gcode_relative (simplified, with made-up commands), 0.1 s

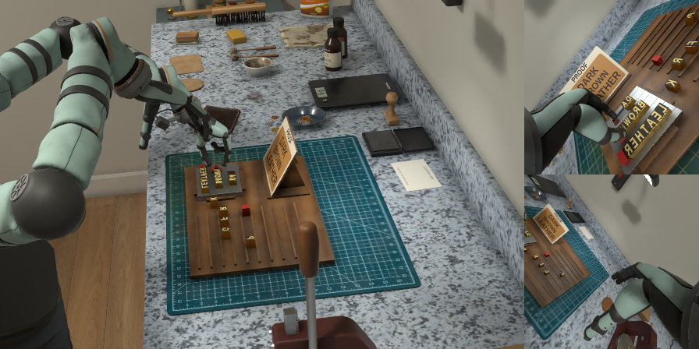R 419 -206 326, 0 0 -100, 100 0 0, 81, tips 13 -10 103, 18 89 104, 3 90 105. L 552 174 63, -2 -1 -100, -95 30 1, 10, tips 13 -23 105, 13 -55 106, 5 -36 62. Base. Camera 260 -1457 952, 20 85 -49, 96 -27 -6

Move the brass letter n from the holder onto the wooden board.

T2 G91 G1 X0.0 Y0.5 Z-0.6 A0.2 B-0.4 C2.2 S10.8
